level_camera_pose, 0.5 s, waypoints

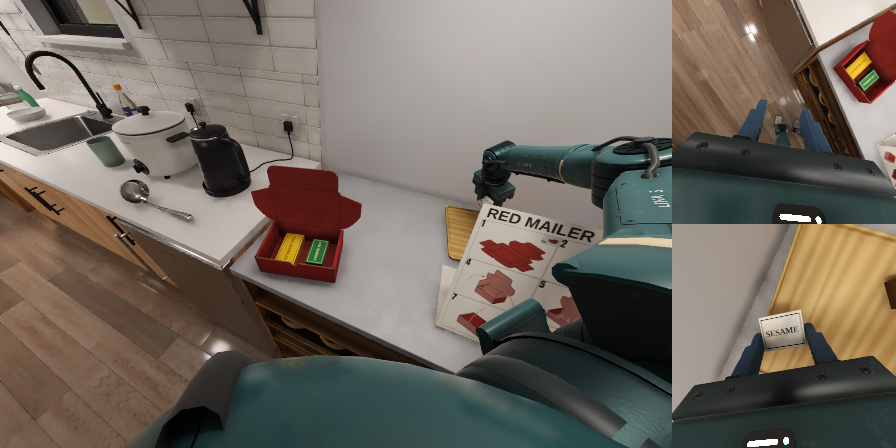R 500 465 578, 36 91 19, 28 9 -96, 56. L -349 163 106, -13 94 32, 91 -1 40, 46. Base. Head -24 44. Camera 1428, 0 69 72, 100 0 0
R625616395536591519528509404056 L413541277487594532591499540046 B500500500 E500500

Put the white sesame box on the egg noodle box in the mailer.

R580607385525591533568507427054
